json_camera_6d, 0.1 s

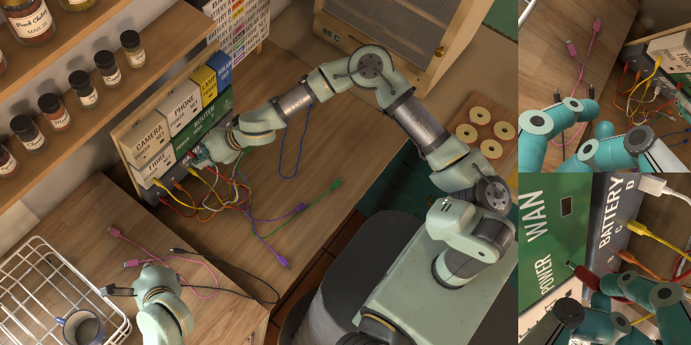R -159 -39 1324, -65 27 71, 43 90 5, 13, tips 0 27 99, 8 0 144, -9 1 144. L -223 204 1051, -30 -18 94, -32 -91 -27, 20, tips 0 -28 100, 12 -7 146, -11 -7 146. Base. Camera 1333, 2 -45 -89
{"right": {"position": [-0.159, -0.039, 1.324], "rotation": [0.624, -0.334, 0.707, 0.428, 0.903, 0.049], "gripper": 0.013, "thumb": [0.000, 0.027, 0.099], "index": [0.008, 0.000, 0.144], "middle": [-0.009, 0.001, 0.144]}, "left": {"position": [-0.223, 0.204, 1.051], "rotation": [-0.900, 0.381, -0.214, -0.319, -0.908, -0.272], "gripper": 0.020, "thumb": [0.000, -0.028, 0.100], "index": [0.012, -0.007, 0.146], "middle": [-0.011, -0.007, 0.146]}, "base": [0.000, 0.000, 0.000]}

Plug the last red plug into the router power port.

{"right": {"position": [-0.164, -0.038, 1.325], "rotation": [0.630, -0.336, 0.701, 0.417, 0.907, 0.060], "gripper": 0.000, "thumb": [0.000, 0.027, 0.100], "index": [-0.005, 0.000, 0.137], "middle": [0.005, -0.002, 0.137]}, "left": {"position": [-0.223, 0.203, 1.051], "rotation": [-0.900, 0.381, -0.214, -0.320, -0.908, -0.272], "gripper": 0.021, "thumb": [0.000, -0.028, 0.100], "index": [0.012, -0.008, 0.146], "middle": [-0.011, -0.007, 0.146]}, "base": [0.000, 0.000, 0.000]}
